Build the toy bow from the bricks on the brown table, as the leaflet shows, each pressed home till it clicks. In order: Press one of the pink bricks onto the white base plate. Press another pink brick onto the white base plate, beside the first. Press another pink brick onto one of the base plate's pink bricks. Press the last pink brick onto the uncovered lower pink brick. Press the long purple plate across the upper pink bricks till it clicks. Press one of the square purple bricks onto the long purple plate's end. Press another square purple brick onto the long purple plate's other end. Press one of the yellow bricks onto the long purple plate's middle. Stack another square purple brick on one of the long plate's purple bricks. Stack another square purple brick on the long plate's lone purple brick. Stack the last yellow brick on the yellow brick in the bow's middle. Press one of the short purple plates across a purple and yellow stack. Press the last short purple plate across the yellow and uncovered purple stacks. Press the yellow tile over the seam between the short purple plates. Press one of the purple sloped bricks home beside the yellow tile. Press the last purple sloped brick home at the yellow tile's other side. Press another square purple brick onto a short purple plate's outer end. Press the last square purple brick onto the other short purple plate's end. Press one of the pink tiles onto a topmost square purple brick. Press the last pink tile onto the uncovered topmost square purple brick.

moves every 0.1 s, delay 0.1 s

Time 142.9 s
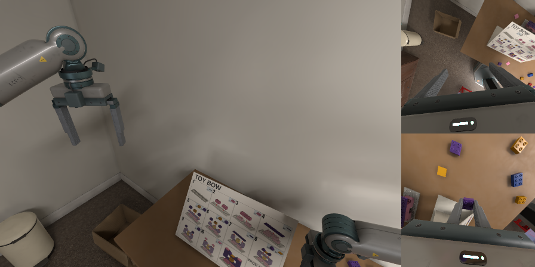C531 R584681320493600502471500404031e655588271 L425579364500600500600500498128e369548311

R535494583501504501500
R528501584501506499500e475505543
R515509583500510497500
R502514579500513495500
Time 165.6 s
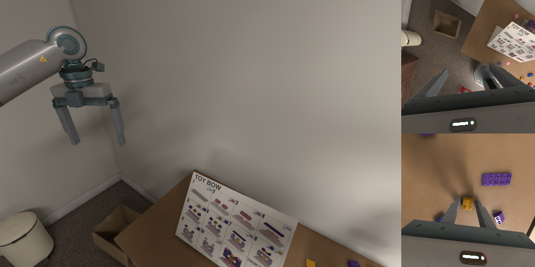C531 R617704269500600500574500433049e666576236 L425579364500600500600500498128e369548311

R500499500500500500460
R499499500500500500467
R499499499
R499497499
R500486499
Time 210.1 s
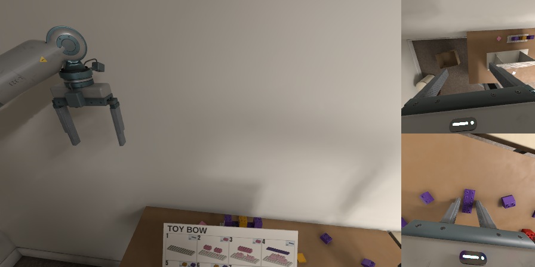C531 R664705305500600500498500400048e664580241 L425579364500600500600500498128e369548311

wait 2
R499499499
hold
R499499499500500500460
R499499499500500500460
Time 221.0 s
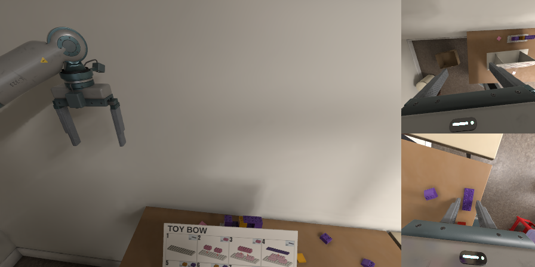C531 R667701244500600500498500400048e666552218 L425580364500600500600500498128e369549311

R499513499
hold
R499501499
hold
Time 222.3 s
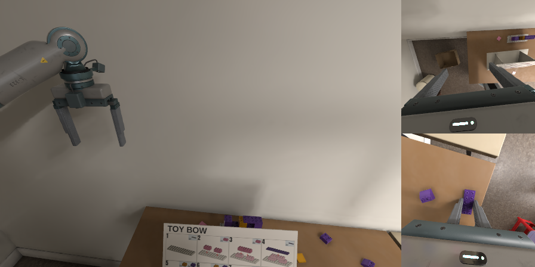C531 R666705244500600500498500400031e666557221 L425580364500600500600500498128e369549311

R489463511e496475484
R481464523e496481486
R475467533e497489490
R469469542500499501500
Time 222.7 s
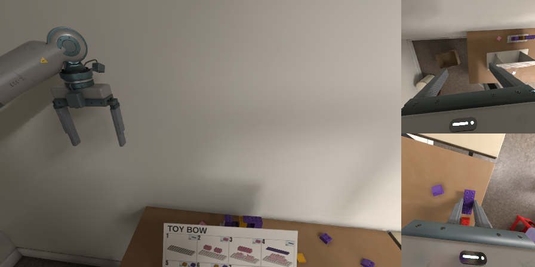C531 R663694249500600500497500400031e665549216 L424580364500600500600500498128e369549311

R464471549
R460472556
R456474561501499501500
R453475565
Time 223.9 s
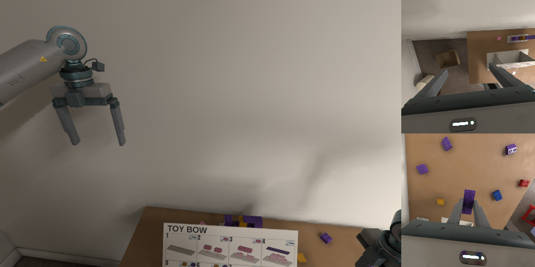C531 R617670313496600500500500400031e665575243 L425579364500600500600500498128e369548311

R435486574500500500500
R433488571
R431492567501501500500
R428495562
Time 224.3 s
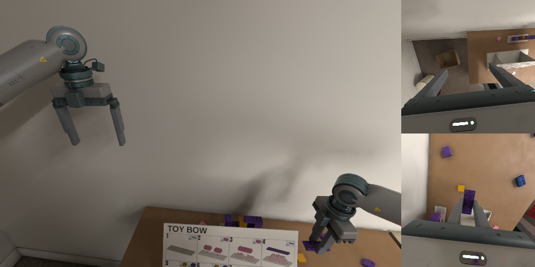C531 R596666338496600499500499400031e655589270 L425579364500600500600500498128e369548311

R425499558501502499500
R423504552501502499500
R422509545501503499500
R423514539501503499500
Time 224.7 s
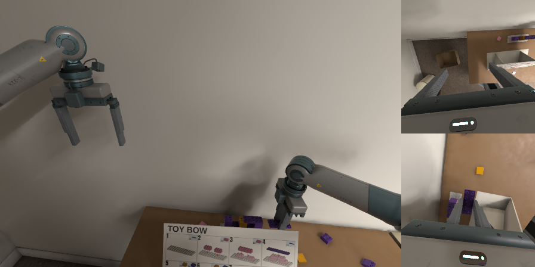C531 R572667357497600499498499400031e636597295 L425579364500600500600500498128e369548310

R425517533501503498500
R431519528501503498500
R438519523501503498500
R449519517501503499500
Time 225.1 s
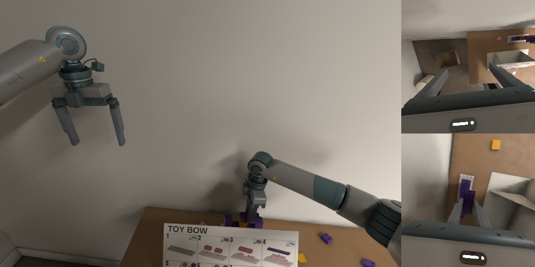C531 R548672369499600499494499400031e615603311 L425579363500600500600500498128e369548310

R462516512
R476514506
R488513502501501500500
R496511500
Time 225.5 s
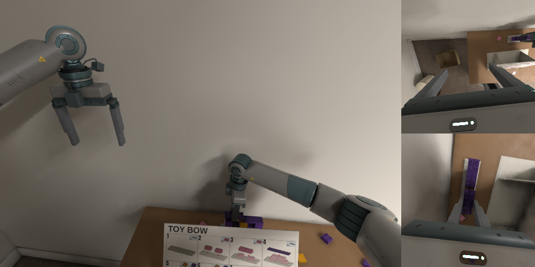C531 R535678373500600499492499400031e601606317 L425579363500600500600500498128e369548310

R500509500
R501506499
R501503499
hold
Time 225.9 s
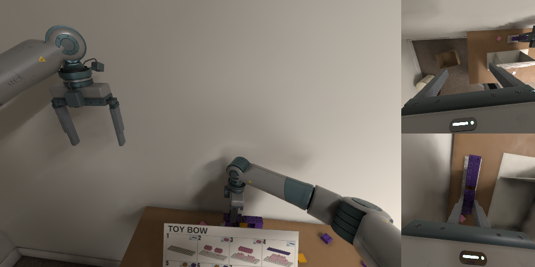C531 R534681373500600499491499400031e599608317 L425579363500600500600500498128e369548310

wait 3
R502499499
R503499498
hold
hold
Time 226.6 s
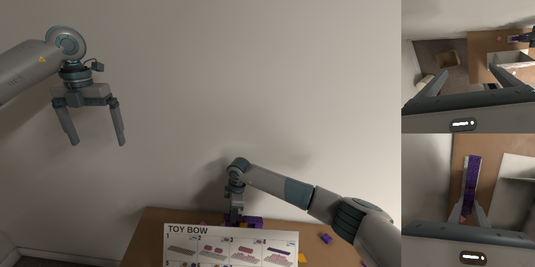C531 R535681373500600500491500400031e599608317 L425579363500600500600500498128e369548310

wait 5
R502500499
R503500500
R504500500
R505500499
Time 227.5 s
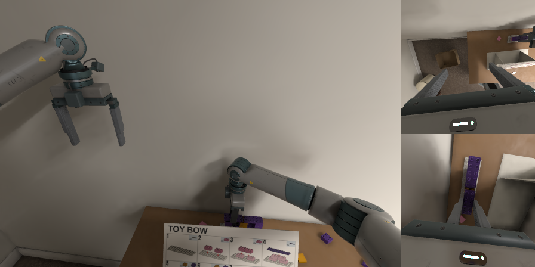C531 R535682373500600500491500400031e600608317 L425579363500600500600500498128e369548310

hold
hold
hold
R500501499
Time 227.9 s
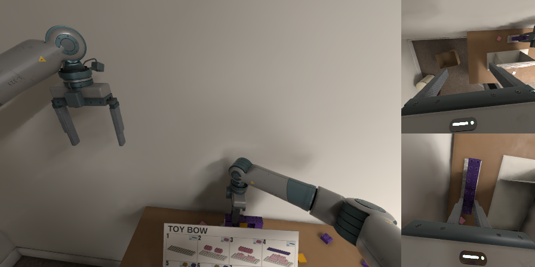C531 R537682373500600500491500400031e600608317 L425579363500600500600500498128e369548310

R500507499
R500513499
R501512499
R501511499
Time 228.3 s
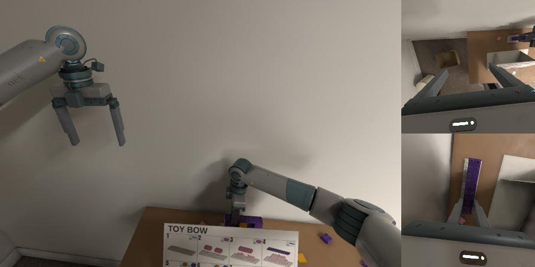C531 R536683374500600500491500400031e600609317 L425579363500600500600500498128e369548311

R501505499
R501501499
R501500499
hold
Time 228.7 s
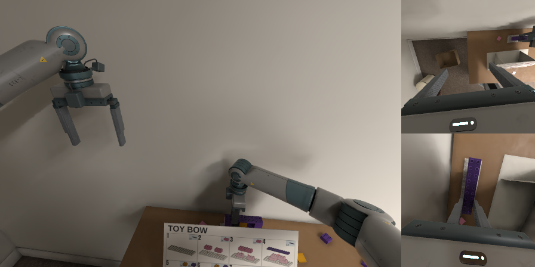C531 R536683374500600500491500400031e600609317 L425579364500600500600500498128e369548311

hold
hold
R501500498500500500517
hold
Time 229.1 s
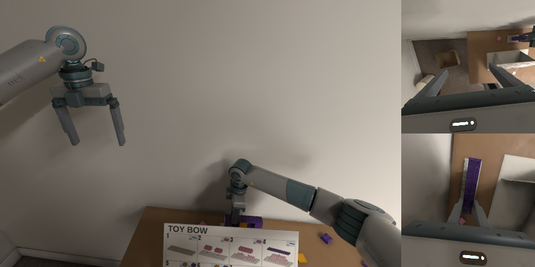C531 R536683373500600500491500400031e600609317 L425579363500600500600500498128e369548310

hold
hold
R500493499
R500482500501500500500
R507475498501504500500
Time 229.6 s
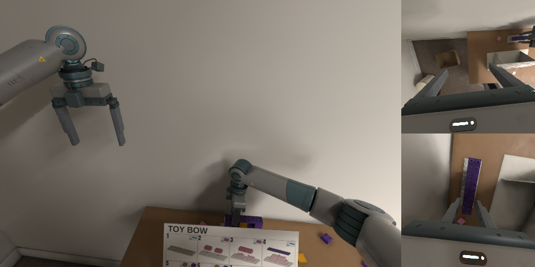C531 R537683373500600499491499400048e600609316 L425579363500600500600500498128e369548310

R521474494501512500500
R539481489500523500500
R555488484500532500500
R566498479499539499500
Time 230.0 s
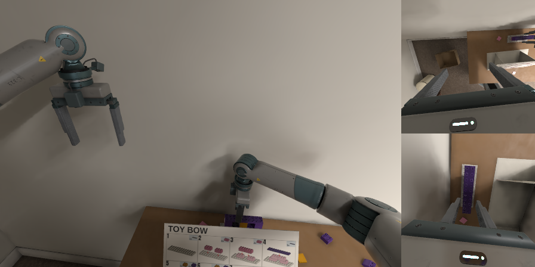C531 R542676372500600501480501402048e606606315 L425579363500600500600500498128e369548310

R573506476499544499500
R575516473499547499500
R576524471499549500500
R573531469499548500500
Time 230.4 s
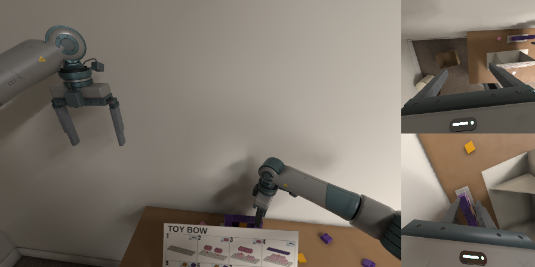C531 R564677365501600500437500422048e623607303 L425579363500600500600500498128e369548310

R570536467499546500500
R563537466500542500500
R556535466501537500500
R545529468501529500500
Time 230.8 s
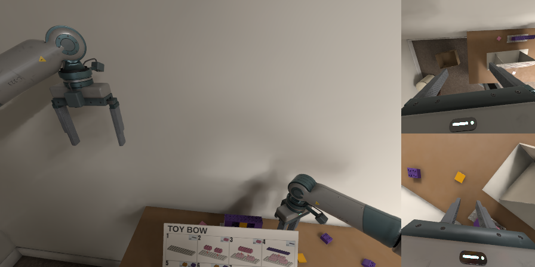C531 R587688355500600498406499465048e636610287 L425579363500600500600500498128e369548310

R533521473502521500500
R521513480501513499500
R511506488
R504502495
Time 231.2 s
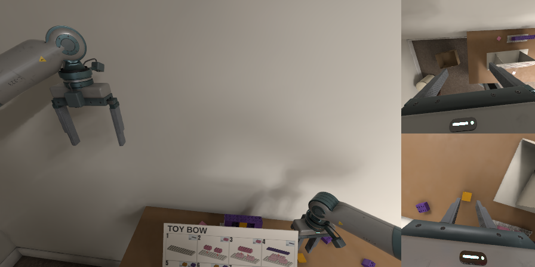C531 R600697345499600500400499493048e644610275 L425579364500600500600500498128e369548311

hold
hold
hold
hold
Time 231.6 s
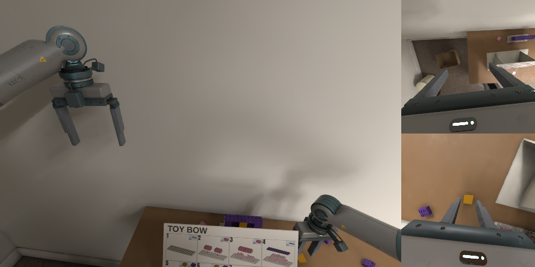C531 R601697344500600500400500495048e645610273 L425579364500600500600500498128e369548311

hold
R499499499
R498499500
hold
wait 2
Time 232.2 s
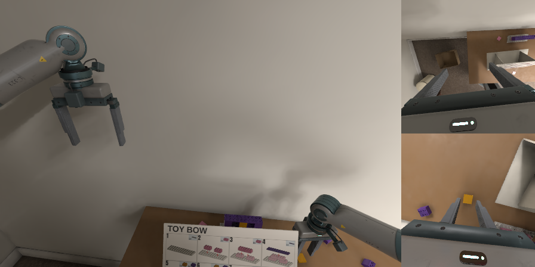C531 R601697344500600500400500495048e644610274 L425579364500600500600500498128e369548311

R499510499
R498520499
R498525498
R499521499
R499512499
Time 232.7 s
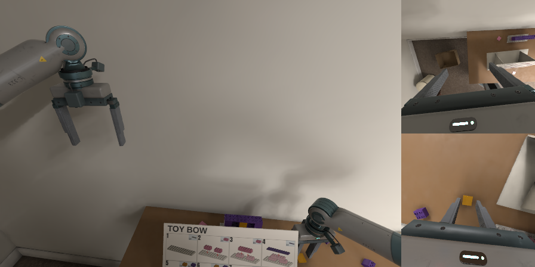C531 R600702344500600500400500495048e643613274 L425579364500600500600500498128e369548311

hold
R500501499501500500500
hold
hold
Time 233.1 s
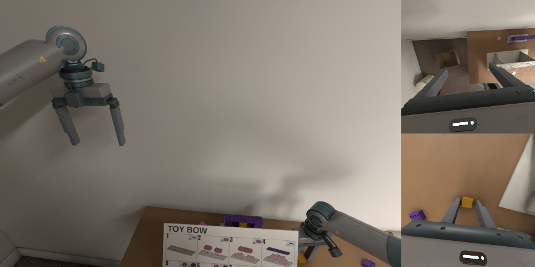C531 R600706344500600500400500495048e642614274 L425579364500600500600500498128e369548310

hold
R500499499500500500460
R500499499500500500460
R500499499500500500461
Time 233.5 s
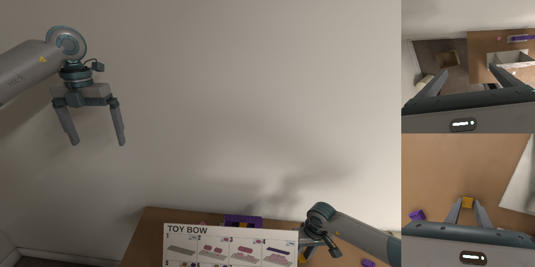C531 R600706344500600500400500495031e642614274 L425579364500600500600500498128e369548311

hold
R500492499
R499479499
R494468505500497500500
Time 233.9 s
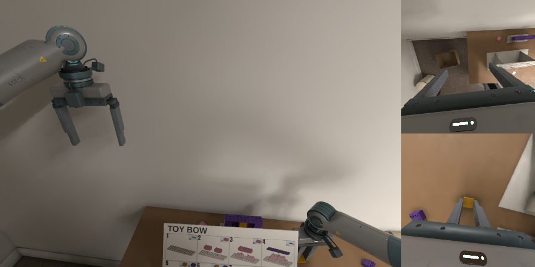C531 R600705344500600500400500495031e642614274 L425579364500600500600500498128e369548310

R485462514499491500500
R474460524498482500500
R463458530498474500500
R455459532498466499500
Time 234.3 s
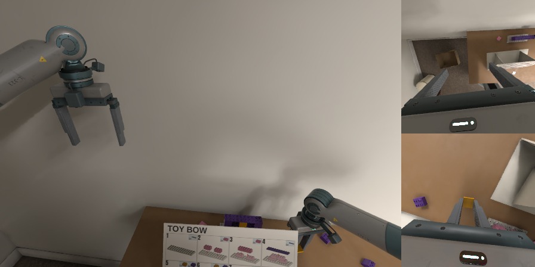C531 R595693350500600500402500483031e642611278 L425579364500600500600500498128e369548311

R448460531499460499500
R443463529500456500500
R439467527501453500500
R437475524501452501500
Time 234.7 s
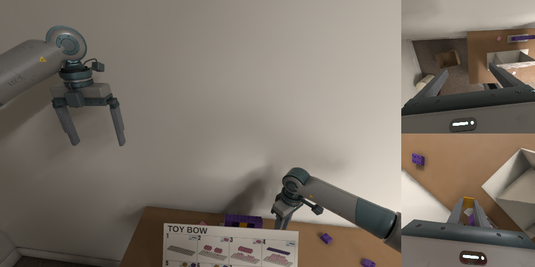C531 R578680360501600499419500441031e632608293 L425579363500600500600500498128e369548310

R437484523501452501500
R440492521501455501500
R445500519501459501500
R454504515501465501500
